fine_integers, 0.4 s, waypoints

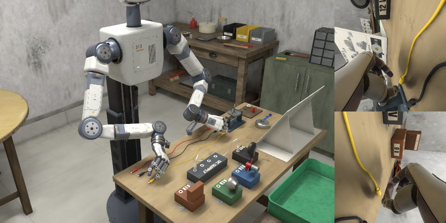R 427 -243 35, 5 -79 -61, 100 3 5, 12, tips 15 28 125, 15 65 125, 7 43 74, -10 40 66, -21 39 60. L 413 292 35, 0 79 -62, -100 -4 -5, 11, tips 15 -28 124, 15 -66 125, 6 -43 74, -10 -40 66, -21 -39 60. Base. Camera 1298 -981 937, -64 62 -46, 70 72 -2
42729,-24337,3476,16584,16644,-7544,1169,1493,2779,12458,1509,6547,12538,668,4349,7399,-970,4023,6569,-2101,3889,5952,41256,29225,3495,-17230,16174,7846,1117,1484,-2844,12382,1524,-6589,12516,586,-4334,7432,-995,-4024,6580,-2138,-3897,5964,0,0,0

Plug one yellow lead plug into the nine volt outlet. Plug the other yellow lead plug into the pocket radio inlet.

42759,-24289,1106,16463,16735,-7477,1163,1506,2786,12459,1521,6589,12543,661,4370,7366,-978,4053,6527,-2074,3894,5960,41172,29208,974,-17116,16271,7779,1094,1474,-2797,12406,1471,-6547,12534,620,-4307,7405,-997,-4024,6557,-2119,-3901,5986,0,-7,-1
